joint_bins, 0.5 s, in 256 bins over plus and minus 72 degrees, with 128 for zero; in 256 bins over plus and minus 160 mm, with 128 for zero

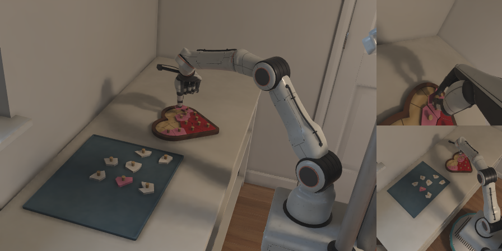R joints 28 38 70 -51 60 52, 688 -432 856, 2 2 -100, 19 -98 -1, 0, tips 21 51 177, 23 82 177, 9 64 92, -14 60 81, -31 59 74. Torso joints 364. Base. Camera 159 1271 1775, 24 -83 -50, -95 -31 7

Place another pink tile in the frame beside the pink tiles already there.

130 131 128 127 126 132 0 128 128 128 128 128 128 128 128 128 128 128 128 128 128 128 128 128 128 128
